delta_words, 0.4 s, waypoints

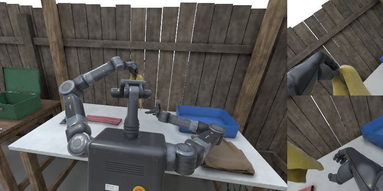R 59 483 944, -75 39 53, 58 0 82, 46, tips 15 16 125, 21 77 125, 4 77 125, -13 78 122, -28 80 109. L -52 194 979, 27 79 56, -35 62 -70, 0, tips 15 -39 126, 22 -55 127, 4 -54 127, -12 -43 120, -27 -49 109. Base. Camera 641, 1 35 94, 100 -4 0

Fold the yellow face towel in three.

R left 13 up 7 near 1 cw 9 tipleft 1 close 1t500501500i500500500m500500500r500500500l500500500 L right 0 ccw 9 close 1t503466485i498520492m501511495r500500500l499499501 B500499500
